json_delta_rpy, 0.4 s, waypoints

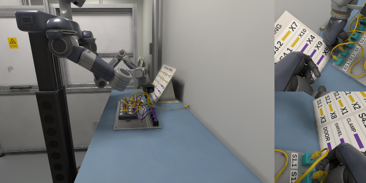R 513 160 61, 5 1 -100, 49 87 4, 8, tips 15 31 124, 16 64 126, 6 44 70, -10 40 64, -21 39 58. L 423 290 174, 0 0 -100, -90 43 0, 9, tips 18 -30 107, 18 -65 108, 6 -43 74, -10 -41 66, -22 -39 60. Base. Camera 384 -953 405, 5 96 -26, 100 -5 -1

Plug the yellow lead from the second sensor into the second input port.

{"right": {"position": {"x": -0.4, "y": -0.2, "z": 20.2}, "rotation": {"roll": 0.0, "pitch": -0.1, "yaw": 0.0}, "grip": 0.12, "thumb": {"thumb_x": 0.0, "thumb_y": -3.5, "thumb_z": 0.4}, "index": {"index_x": -0.7, "index_y": 1.4, "index_z": -0.2}, "middle": {"middle_x": 0.1, "middle_y": -0.3, "middle_z": 3.2}, "ring": {"ring_x": 0.0, "ring_y": 0.2, "ring_z": 2.3}, "little": {"little_x": 0.3, "little_y": 0.2, "little_z": 1.3}}, "left": {"position": {"x": -0.1, "y": -0.2, "z": -0.1}, "thumb": {"thumb_x": 0.0, "thumb_y": 0.1, "thumb_z": 0.0}, "index": {"index_x": 0.0, "index_y": 0.1, "index_z": 0.0}, "middle": {"middle_x": -0.3, "middle_y": -0.1, "middle_z": 0.3}, "ring": {"ring_x": 0.0, "ring_y": 0.0, "ring_z": 0.1}, "little": {"little_x": 0.6, "little_y": 0.0, "little_z": -0.5}}}
